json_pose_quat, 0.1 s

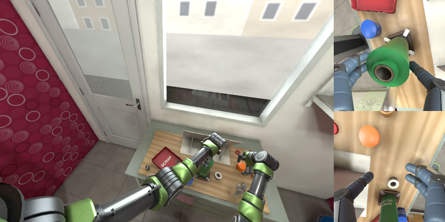R 513 -471 165, 0 0 -100, -100 -9 0, 62, tips 0 -40 145, 12 39 147, -12 39 147. L 519 -237 196, -21 16 -96, 78 -57 -26, 74, tips 0 46 145, 12 -45 146, -12 -45 147. Base. Camera 118 4 982, 75 6 -66, 8 -100 0
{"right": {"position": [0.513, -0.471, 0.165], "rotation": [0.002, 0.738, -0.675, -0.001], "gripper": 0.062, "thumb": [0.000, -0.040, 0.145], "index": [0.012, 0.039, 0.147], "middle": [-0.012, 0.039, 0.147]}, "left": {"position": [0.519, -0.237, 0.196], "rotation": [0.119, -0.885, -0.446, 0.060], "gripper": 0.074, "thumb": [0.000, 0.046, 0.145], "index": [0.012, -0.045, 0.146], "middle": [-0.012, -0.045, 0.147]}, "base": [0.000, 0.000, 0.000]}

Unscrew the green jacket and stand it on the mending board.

{"right": {"position": [0.514, -0.471, 0.164], "gripper": 0.063, "index": [0.012, 0.040, 0.147], "middle": [-0.012, 0.040, 0.147]}, "left": {"position": [0.521, -0.237, 0.195], "rotation": [0.117, -0.871, -0.473, 0.063], "gripper": 0.057, "thumb": [0.000, 0.011, 0.137], "index": [0.012, -0.019, 0.142], "middle": [-0.012, -0.019, 0.143]}}
